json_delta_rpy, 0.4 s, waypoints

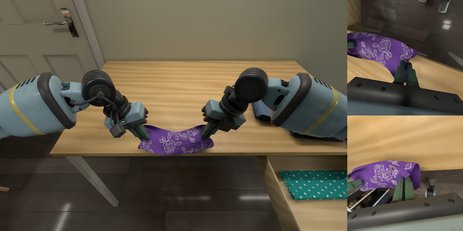R 519 -104 874, 0 39 -92, 2 -92 -39, 3. L 511 96 873, 1 -39 -92, -2 92 -39, 6. Base. Head 0 46. Camera 204 0 1284, 70 0 -72, 0 -100 0

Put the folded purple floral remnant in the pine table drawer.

{"right": {"position": {"x": 0.3, "y": -0.1, "z": -0.3}, "rotation": {"roll": 0.1, "pitch": 0.0, "yaw": 0.0}, "grip": 0.01}, "left": {"position": {"x": 0.6, "y": 0.2, "z": -0.2}, "grip": 0.04}, "base": {"forward": -86.9, "left": -43.3, "turn_left": 0.1}}
